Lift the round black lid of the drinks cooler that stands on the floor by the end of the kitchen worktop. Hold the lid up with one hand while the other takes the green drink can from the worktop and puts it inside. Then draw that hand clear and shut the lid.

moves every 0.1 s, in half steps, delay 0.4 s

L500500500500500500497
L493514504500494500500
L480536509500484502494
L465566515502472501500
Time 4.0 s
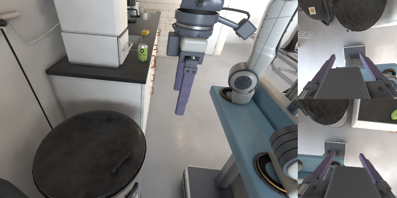C537 R545542430500600500509500600080e609495400 L522555326500600500509500600080e594495310

L452590521503462503495
L442606525505456503500
L439614526503452503496
L437616526503450505500
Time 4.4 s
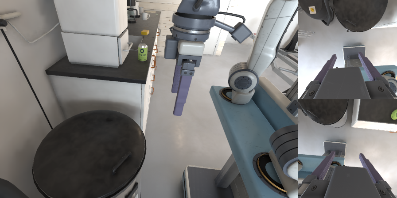C537 R544542430500600500509500600080e609495400 L520559327500600500503500600073e591495310

L435618527503450505495
L435618527505450505500
L435618529505450505496
L435618529505450505500
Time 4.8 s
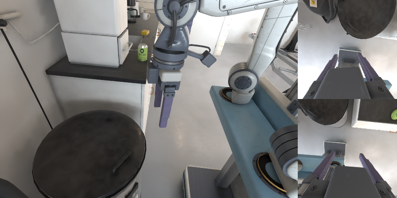C537 R544542430500600500509500600080e609495400 L511576330498600502479498598064e582497313

L435618529503450505495
L435620527503450505500
L435620527503450505496
L436622525503452505500
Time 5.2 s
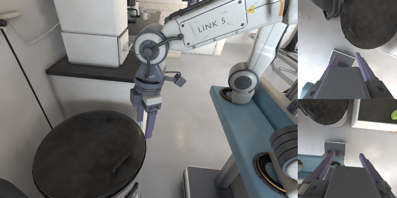C537 R544542430500600500509500600080e609495400 L501594334495600503454495589055e569501316

L440624524503454505496
L448626522503462503500
L457624519503470503500
L469614514503480503500
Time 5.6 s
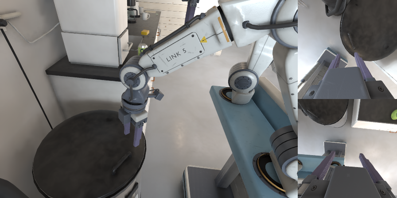C537 R544542430500600500509500600080e609495400 L491612338493600503433493574046e555509321

L477602508
L486576503
L492546502500498502497
L496520501500498500497
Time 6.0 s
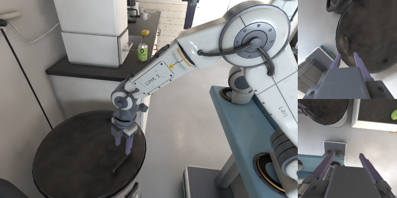C537 R544542430500600500509500600080e609495400 L483631341491600502421491560042e542519325

L498506500500500500500
hold
hold
hold
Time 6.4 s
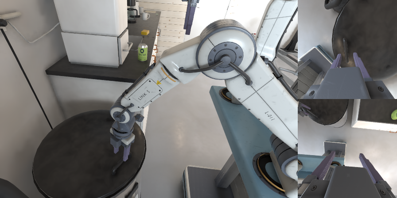C537 R544542430500600500509500600080e609495400 L481641342490599503419490558039e537525326

hold
L505520503500498500497
L507542504500498500496
L505560505
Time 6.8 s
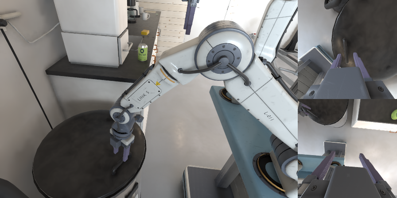C537 R544542430500600500509500600080e609495400 L481641342490599503419490559039e537525326

L501564504
L499556502
L498546500
L498530500
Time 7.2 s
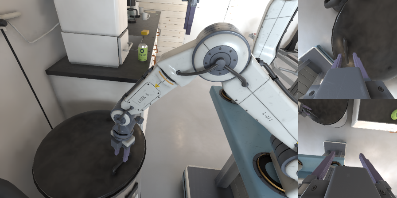C537 R544542430500600500509500600080e609495400 L482646342490599503419490558035e535527327

hold
hold
L500502500502498500465
hold
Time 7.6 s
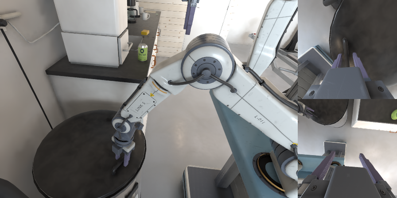C537 R544542430500600500509500600080e609495400 L482653343490599503419491558035e532533328

hold
L496498501500500502500
hold
hold
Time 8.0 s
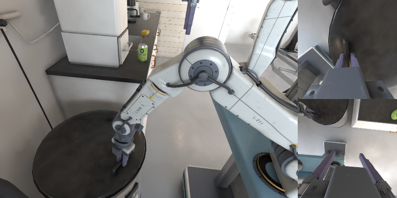C537 R545542430500600500509500600080e609495400 L482654342491600503419491558013e532533328

hold
R488510524500506502500 L495476503501500506500
R474524552503512505500 L489450507502500510500
R457538583504520507500 L482412511506498515500
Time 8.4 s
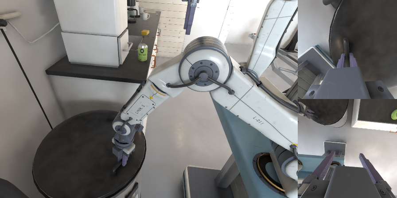C537 R544542430500600500509500600080e609495400 L482654342490600503419491558014e532533328

R449548606504526509500 L475384517507498521500
R441554618505528511500 L465364523508498525500
R437558625507530511500 L457354527509498529500
R436558628507530511500 L449348534509496529500
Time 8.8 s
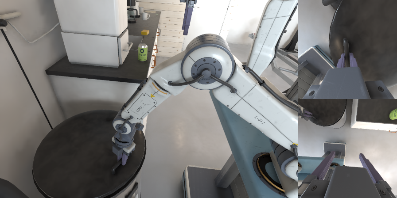C537 R541545436498600501514499599080e606495401 L481650343488599504419488558014e534530327

R434558630507530511500 L442350540512496530500
R436558630507530513500 L435352543512496530500
R436560630507530513500 L428356549514496531500
R436560630507530513500 L419360556514496531500
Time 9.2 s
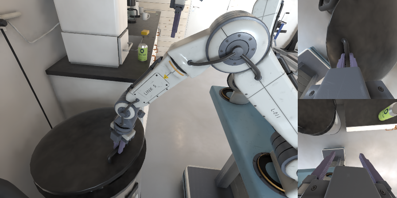C537 R532553454493600504529498596080e595496409 L477630346477597508421477557013e543518325

R434560630507532513500 L414364559514496531500
R435560632507532513500 L411370564516494529500
R434560630507532513500 L410378566516494529500
R436558630507530513500 L411390564515494527500
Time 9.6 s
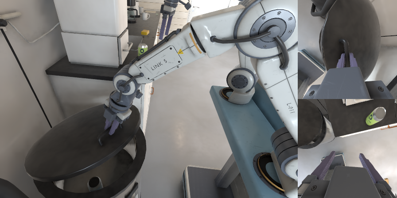C537 R522562473488599508544498590080e585500420 L468608352464592513425463554014e551512324

R436558630507530511500 L414404561514496523500
R439556625507530511500 L425420554513496519500
R441554616507528511500 L437438545512496515500
R450546602507524511500 L456458532
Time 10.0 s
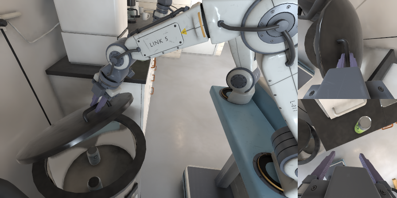C537 R512570493484598513558498581080e574509433 L456589360452586518430450551014e552511325

R458538585506520509500
R472526559
R484514533503508503500
hold
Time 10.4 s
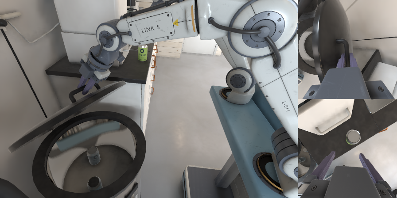C537 R503579511481596519570500572080e565523446 L446579367445580522434441548014e549514328

hold
L496498501
hold
R498504500
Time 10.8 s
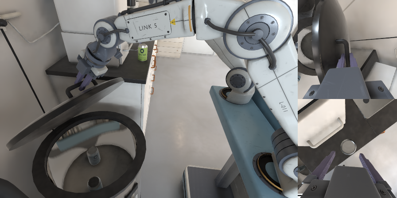C537 R499582518480596521574500568080e561531451 L445578368444579523435440547014e548515328

R494522510
R488544519
R484568527
R480582528
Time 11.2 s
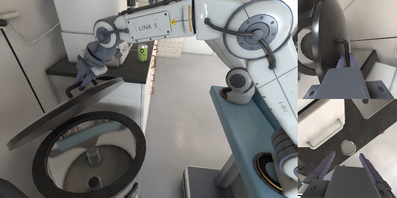C537 R499582518480596522574500567080e561531451 L445578368444579523435440547014e548515328

R482584525
R483580521
R486566518
R489554513
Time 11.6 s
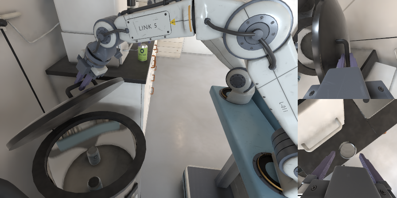C537 R497590521480596521574500568080e559536454 L445578368444579523435440547014e548515328

R492534508
hold
hold
R500502500500500500460
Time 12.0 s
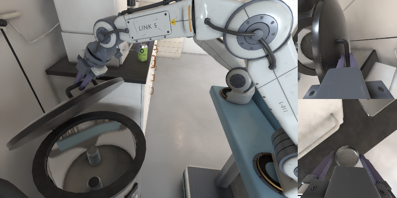C537 R495601524480596521574500568080e557543456 L445578368444579523435440547014e548515328

R500502500500500500460
R500502500500500500460
R500500500500500500490
R500500500500500500490
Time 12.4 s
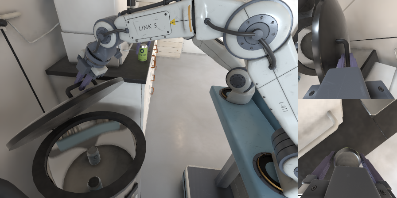C537 R494603525480596522574500567080e556544457 L445578368444579523435440547014e548515328

R500500500500500500490
hold
hold
hold
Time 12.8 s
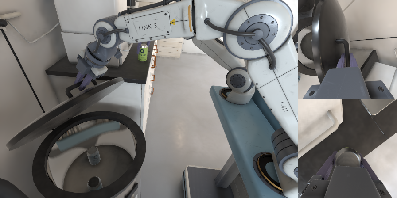C537 R494603525480596522574500568066e556544457 L445578368444579523435440547014e548515328

hold
R501478487
R503454470500498500500
R503430439500494500500
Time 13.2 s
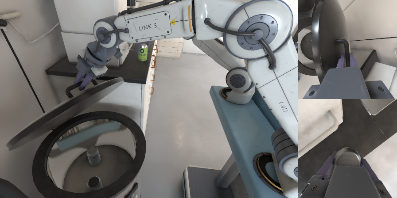C537 R494603525480596522574500568066e556544457 L445578368444579523435440547014e548515328

R506420410500490500500
R507430381500486500500
R508446362500484500500
R509464351500482500500
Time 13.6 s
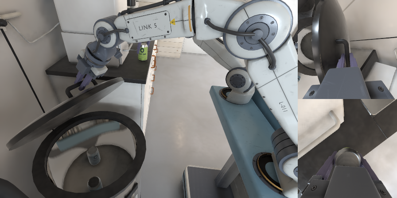C537 R495599522480596521573500568066e557539454 L445578368444579523435440547014e548515328

R510480347500480500500
R510494345498478499500
R510502345498476499500
R508510345498474499500
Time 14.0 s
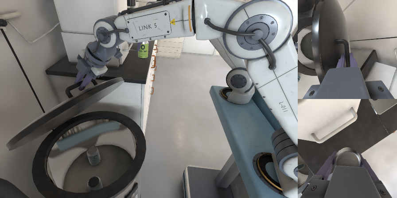C537 R496590503478595520568500573066e563520441 L445578368444579523435440547014e548515328

R508516345500472500500
R508520345500470500500
R506524346500470500500
R504528346498468499500
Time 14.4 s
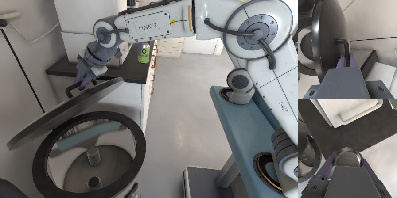C537 R497590479476596517559500581066e570509427 L445578368444579523435440547014e548515328

R503534349498468499500 L496498501500498502500
R499538350498466499500
R497544350500466500500
R491548352500464500500
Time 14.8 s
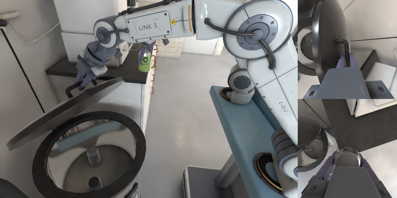C537 R498593456474595514545500589066e575503417 L445578368444579523435440547014e548515328

R490554354500464500500
R484560357498464500500
R481566360498464500500
R474572366498466500500
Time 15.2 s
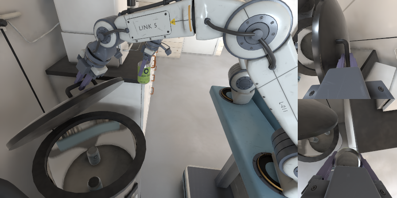C537 R498600433472596509529499596066e576501410 L445578368443579522435440547014e548515328

R469576370500466500500
R466584375500468500500
R461590380500470500500
R457596387500472500500
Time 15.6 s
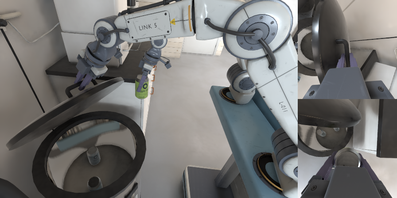C537 R495610412471596503510500599066e571503404 L445578368443579522435440547014e548515328

R451600395498476500500
R446604402498480500500
R442608410498484500500
R436610417
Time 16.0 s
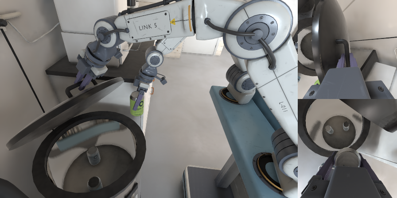C537 R490623393471596499494499600066e560510397 L445578368443579522435440547014e548515328

R430614427500494500500
R422616437
R417618449
R411616465
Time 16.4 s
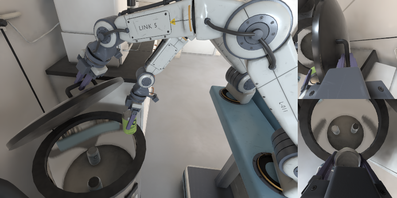C537 R482639378471596495484500599066e547522390 L445578368443579522435440547014e548515328

R406614481
R403610500
R401602517
R407588532
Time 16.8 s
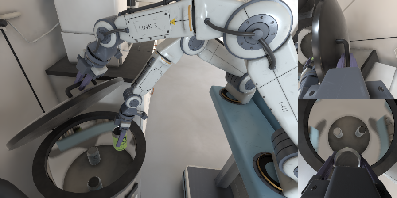C537 R470657369472596495483500599066e535541384 L445578368443579522435440547014e548515328

R419570537
R444546531
hold
hold
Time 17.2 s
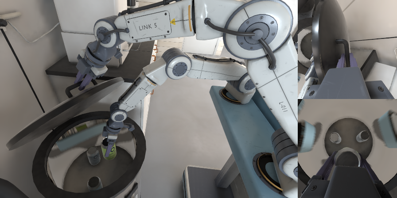C537 R455674370472596495483500599066e527564384 L445578368443579522435440547014e548515328

hold
hold
hold
hold
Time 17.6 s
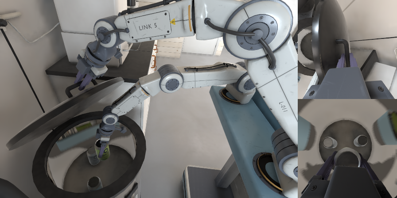C537 R448680373471596495483500599066e526576386 L445577368443579522435440547014e548515328

R500502500
R500506500e500508500 Le502506500
R500514500e500514500 Le502514500
R500520500e500522500 L498498500e504522499
R500528500e500528500 Le504528499
R500534500e500534500 Le504534499
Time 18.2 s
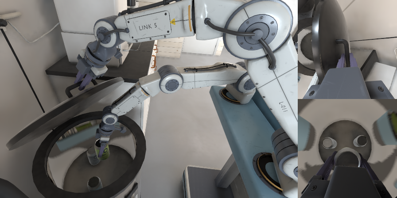C537 R448680373471596495483500599066e526577387 L445577368443579522435440547014e548515328

R500540500e500542500 Le504540499
R500546500e500548500 L496496501e504546499
R500552500e500552500 Le502550500
R500554500e500556500 Le502552500
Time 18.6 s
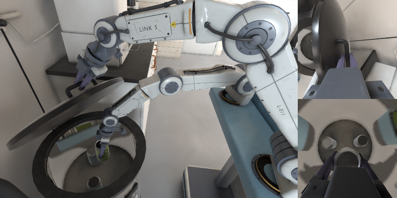C537 R448683373471596495483500599066e526581387 L445578368443579522435440547014e549519328

R500558500e500558500 Le500554500
R500558500e500560500 Le500556500
R500560500e500560500 Le498558500
R500558500e500558500 Le496560501
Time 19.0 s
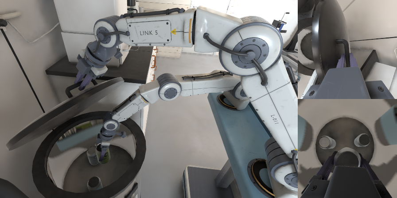C537 R448691373471596495483500599066e526589387 L445577368443579522435440547014e549526328

R500556500e500556500 Le495562503
R500552500e500552500 L498498500e493564504
R500548500e500550500 Le491568504
R500544500e500544500 Le487572505
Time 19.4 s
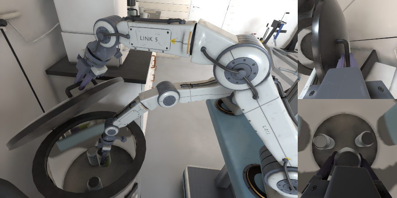C537 R448700373471596495483500599066e526598387 L445577368443579522435440547014e549534328

R500538500e500538500 Le485568506
R500530500e500532500 Le485558506
R500524500 L498500500e489542505
R500516500 Le493528504
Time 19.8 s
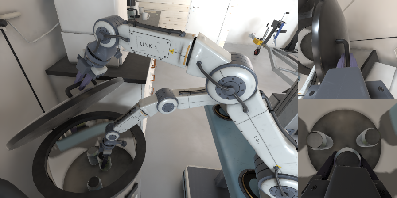C537 R448709373471596495483500599066e526606387 L445577368443579523435440547014e547544328

hold
hold
hold
hold
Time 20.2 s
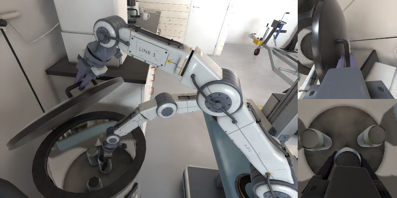C537 R448714373471596495483500599066e526611387 L445578368443579523435440547014e545552329

R500514500
R500526500
R500534500
R500532500
